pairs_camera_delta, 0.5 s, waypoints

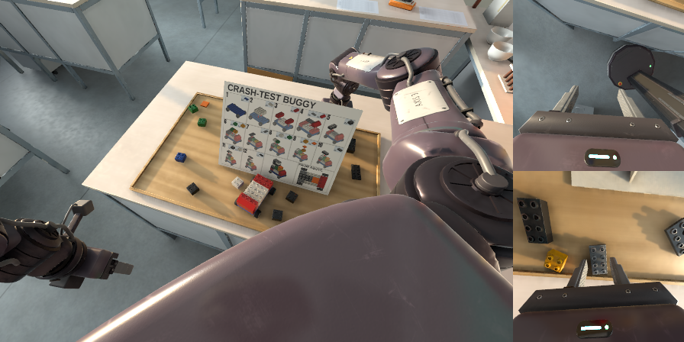R 302 -191 867, 0 52 85, -99 -13 7, 42. L -333 216 467, 0 51 86, 99 13 -8, 74. Base. Head -30 59. Camera 680, 0 -51 -86

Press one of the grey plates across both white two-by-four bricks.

R: position x=+1 y=+4 z=+5 rotation rx=+0.3 ry=+0.1 rz=+0.0 grip=-29 | L: position x=+0 y=+0 z=+0 | base forward=+0 left=+0 turn_left=+0.0
